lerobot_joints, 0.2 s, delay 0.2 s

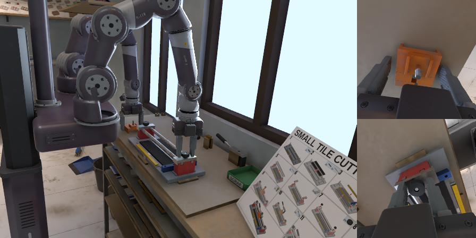R joints 11 14 36 114 1 15 95, 344 -244 109, 0 0 -100, -96 29 0, 37. L joints 15 22 48 103 0 7 -104, 338 265 34, 0 0 -100, -100 -2 0, 88. Torso joints 752. Base. Camera -117 -946 497, 49 82 -30, 86 -50 6
{"right_j1.pos": 11.1, "right_j2.pos": 13.8, "right_j3.pos": 36.2, "right_j4.pos": 114.4, "right_j5.pos": 0.6, "right_j6.pos": 15.4, "right_j7.pos": 95.0, "right_grip.pos": 39, "left_j1.pos": 15.3, "left_j2.pos": 22.0, "left_j3.pos": 48.3, "left_j4.pos": 103.0, "left_j5.pos": 0.0, "left_j6.pos": 6.5, "left_j7.pos": -103.9, "left_grip.pos": 94, "t1.pos": 751.5, "forward.pos": 0.0, "left.pos": 0.0, "turn_left.pos": 0.0}

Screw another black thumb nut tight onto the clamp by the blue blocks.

{"right_j1.pos": 11.0, "right_j2.pos": 13.9, "right_j3.pos": 36.3, "right_j4.pos": 114.4, "right_j5.pos": 0.5, "right_j6.pos": 15.3, "right_j7.pos": 95.1, "right_grip.pos": 0, "left_j1.pos": 15.3, "left_j2.pos": 22.0, "left_j3.pos": 48.3, "left_j4.pos": 103.0, "left_j5.pos": 0.0, "left_j6.pos": 6.5, "left_j7.pos": -103.9, "left_grip.pos": 93, "t1.pos": 751.5, "forward.pos": 0.0, "left.pos": -0.1, "turn_left.pos": 0.0}
